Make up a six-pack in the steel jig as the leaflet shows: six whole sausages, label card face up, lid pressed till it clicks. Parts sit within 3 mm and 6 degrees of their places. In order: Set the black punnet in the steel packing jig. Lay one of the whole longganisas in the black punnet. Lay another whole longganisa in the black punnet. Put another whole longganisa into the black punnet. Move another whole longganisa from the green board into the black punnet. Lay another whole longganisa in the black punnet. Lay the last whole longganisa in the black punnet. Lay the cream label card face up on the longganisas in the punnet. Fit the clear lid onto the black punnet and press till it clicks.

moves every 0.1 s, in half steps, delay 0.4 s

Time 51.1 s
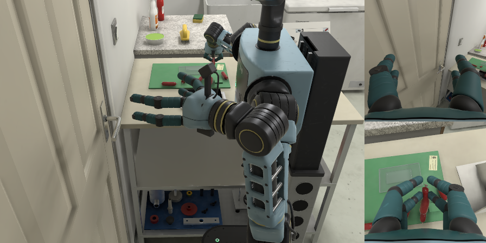C534 R540674643508577563599500487007t519489631i519511631m481511631r481489631e598660574 L490586400424507565565505576112t519566631i519434631m481434631r481566631e547657370

hold
Rr500504498
B500501500
Rr500505498 B499508503
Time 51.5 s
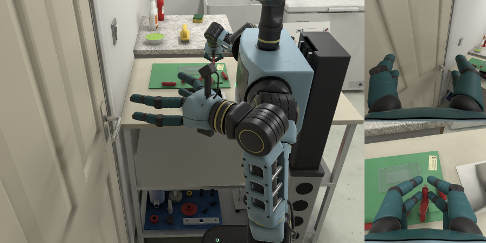C534 R541674642508577563599500487007t519489631i519511631m481511631r481488631e598660574 L490586400424507565565505576112t519566631i519434631m481434631r481566631e547657370

R500500500 B497520508
B494534514
B492545519
B490554522
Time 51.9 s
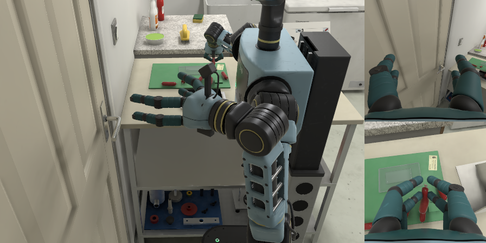C534 R540675642508578563599500487007t519489631i519511631m481511631r481488631e598660572 L490586399424507565565505576112t519566631i519434631m481434631r481566631e547657369

B489559524
Rm500497499 B489560524
B490557523
Rr500505499 B491551521
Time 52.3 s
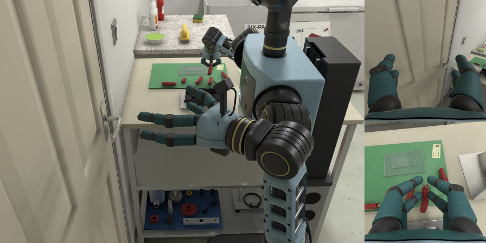C534 R535674625506577563600500491007t519489631i519511631m481511631r481488631e596660561 L496587380421507561562505579112t519566631i519434631m481434631r481566631e553657357

B492543518
Rr500505499 B494532513
B497518508
hold
